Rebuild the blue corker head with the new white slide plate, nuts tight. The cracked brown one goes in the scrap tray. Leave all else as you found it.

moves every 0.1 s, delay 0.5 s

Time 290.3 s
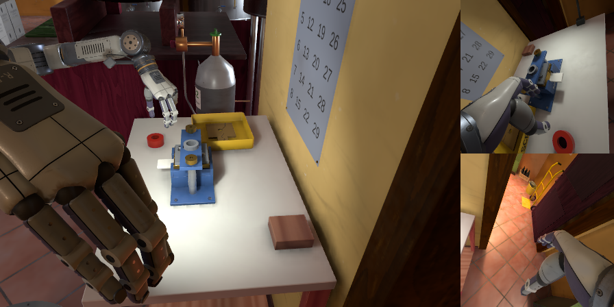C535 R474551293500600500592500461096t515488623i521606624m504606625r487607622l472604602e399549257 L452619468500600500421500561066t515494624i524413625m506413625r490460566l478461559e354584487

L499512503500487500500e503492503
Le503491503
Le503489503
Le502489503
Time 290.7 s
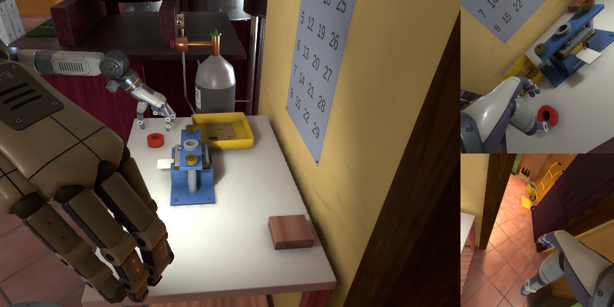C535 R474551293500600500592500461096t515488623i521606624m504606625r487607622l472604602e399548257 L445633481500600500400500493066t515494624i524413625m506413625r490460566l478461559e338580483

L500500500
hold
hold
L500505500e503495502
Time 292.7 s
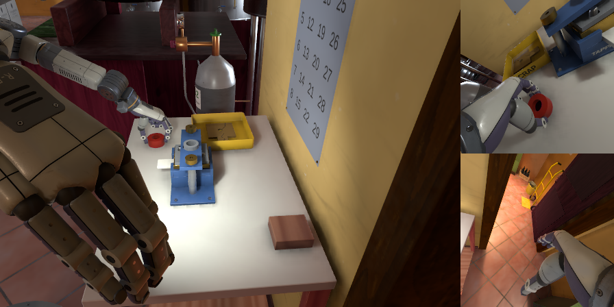C535 R475552293500600500592500461096t515488623i521606624m504606625r487607622l472604602e399548257 L443646483500600500404500471048t515483624i524421625m506421625r490460564l479461558e344567487

L501495500
L501486499t504465490i498520496m500518495r500499498l500499498
L505473493t503467490i498519496m500517495
L511462485t503469492i498518497m500516496r500499498e503489502
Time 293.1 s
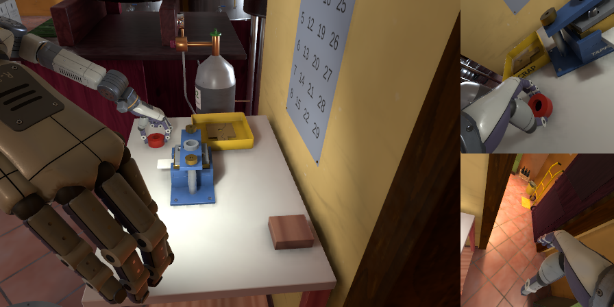C535 R475551293500600500592500461096t515488623i521606624m504606625r487607622l472604602e399549257 L443646483500600500404500471046t515483624i524421625m505422625r490460561l479461555e344566487

L517453477t502471492i498517497m500515496r499499498l500499499e509492504
Re500499500 L520450472t502472493i498516497m500514496e516492505
Re500501500 L521450470t502473494m500513497r499499499l500499499e522493506
L523451468r500498499e529495506
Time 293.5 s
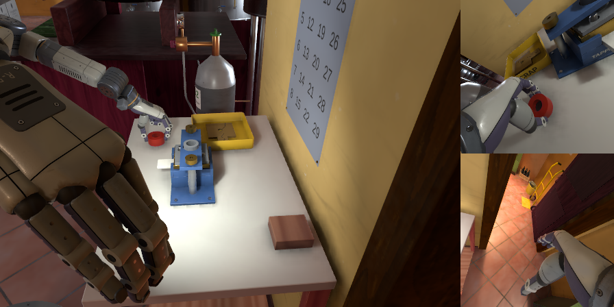C535 R475551293500600500592500461096t515488623i521606624m504606625r487607622l472604602e399549257 L443643483500600500404500470046t515483624i524421625m505422625r490460558l479460553e344564487

L526458464t502472493m501514497e538498507
L531471458t503470492e552499507
L535486453500500501500t503467491i498517497m500515496e562502506
L538494450t503465490i498519497m500517495e570501501
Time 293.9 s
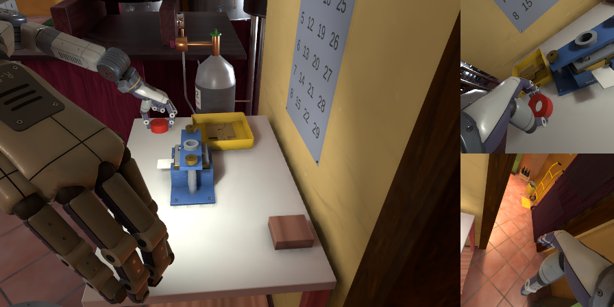C535 R475551293500600500592500461096t515488623i521606624m504606625r487607622l472604602e399548257 L450625474500600500404500470047t515483624i524421625m505422625r490459556l478459551e347561488

L536501450t503464489i498519496e570503496
L533505454
L525509465
L515512480t503465490
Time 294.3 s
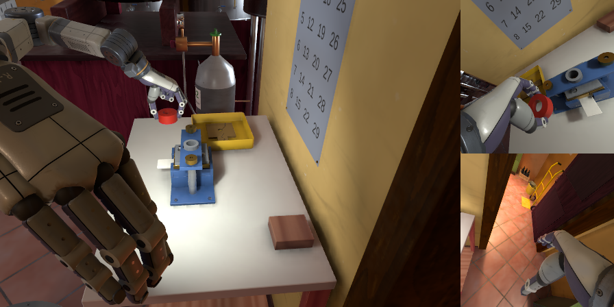C535 R474551293500600500592500461096t515488623i521606624m504606625r487607622l472604602e399549258 L461611460500600500404500470047t515484624i524422625m506422625r490457556l478459551e360559491

L506512492t503467490i498518496m499516495
Lt503468492i498517497
Lt503470492i498516497m500514496
L500500500i498515497
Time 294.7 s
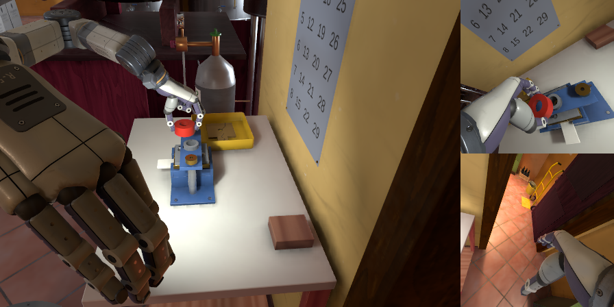C535 R475551293500600500592500461096t515488623i521606624m504606625r487607622l472604602e399549257 L475611442499600500404499470047t515483624i524422625m506422625r490457556l478459551e386560491

Lt503471493
Lt503472493m500513497
hold
hold
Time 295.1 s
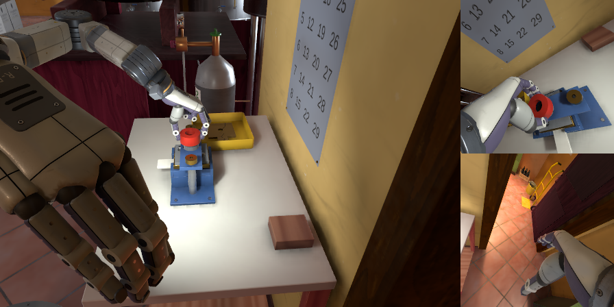C535 R475551293500600500592500461096t515488623i521606624m504606625r487607622l472604602e399549257 L477615439499600500404499470047t515484624i524422625m506422625r490457556l478459551e394560490

L501503500
L502507501501500501500t503470492i498516497m500514496
L501509501
L501508501
L500508500
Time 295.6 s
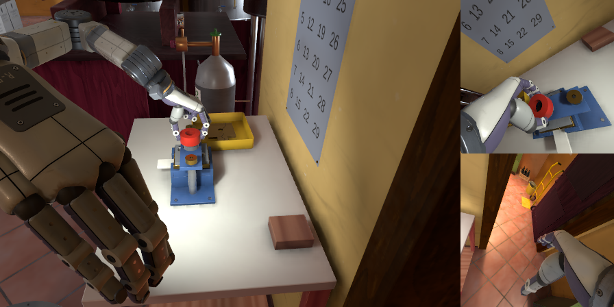C535 R475551293500600500592500461096t515488623i521606624m504606625r487607622l472604602e399549257 L478615439499600500404499470047t515484624i524422625m506422625r490457556l478459551e394560490

L500508500t502477495i499512498m500511497
L500506499t500492499i500504500m500504499
Lt500501500i500499500m500499500
Lt500503500i500497500m500497500
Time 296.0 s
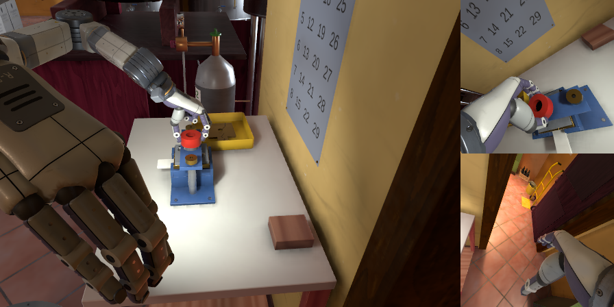C535 R475551293500600500592500461096t515488623i521606624m504606625r487607622l472604602e399549257 L478617439498600501404499470047t515484624i524422625m506422625r490457556l478459551e395560489

Lt500504500i500495500m500495500
Lt500511500i499488500m500488500r500502504l500500503
Lt500509500i499492500m500491500l500501503
Lt500505500i499497500m500497500r500502507l501502506
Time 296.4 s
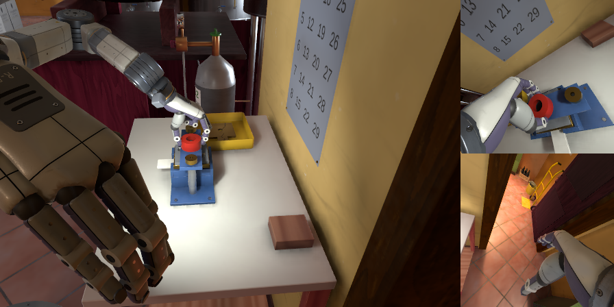C535 R475551293500600500592500461096t515488623i521606624m504606625r487607622l472604602e399549257 L478619439498600501405499470048t515484624i524422625m506422625r490457556l478459551e395560489

Li500502500r500500504l500501503
L500495500t500512500i500489500m500489500r500500502
L500487500t500517499i500482499m500482500r500500502l500500502
L499478501
